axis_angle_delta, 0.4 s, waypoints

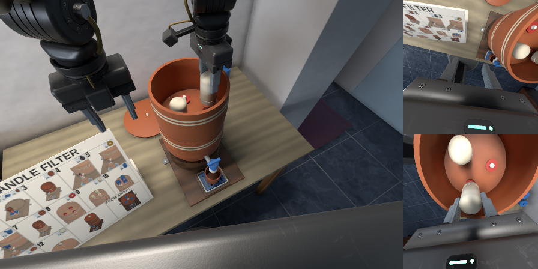R 502 -78 367, 0 0 -100, 94 34 0, 44. L 380 130 402, 0 0 -100, 36 -93 0, 54. Base. Head -7 57. Camera 120 -9 718, 54 -7 -84, -13 -99 0

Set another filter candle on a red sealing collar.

right position: 0.0 0.0 -1.8; gripper: 3.8
left position: 0.0 0.0 0.0
base: 0.0 0.0 0.0
